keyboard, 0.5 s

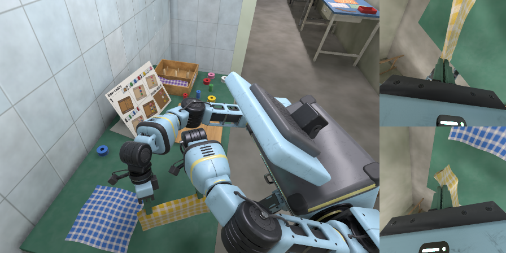R -113 691 336, 14 92 -36, -30 39 87, 2. L 56 692 396, 13 93 -36, -32 38 87, 2. Base. Camera 912, 2 68 73, 100 -3 0

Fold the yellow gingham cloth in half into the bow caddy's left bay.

R> x2 L> x2 B 0 -4 -0.2
